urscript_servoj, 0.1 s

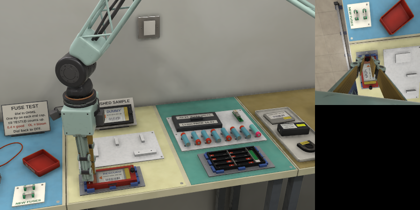R joints 70 55 89 0 37 170, 323 -823 46, 0 0 -100, -87 -50 0, 24. Torso joints 230. Base. Camera 994 -158 768, -75 -47 -48, -53 85 -1
servoj([1.2276, 0.9605, 1.5447, -0.0038, 0.6383, 2.9693])
rq_move(221)
set_torso([0.230])
set_base([0.000, 0.000, 0.0000])

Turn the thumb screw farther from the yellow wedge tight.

servoj([1.2273, 0.9578, 1.5429, -0.0039, 0.6421, 2.9682])
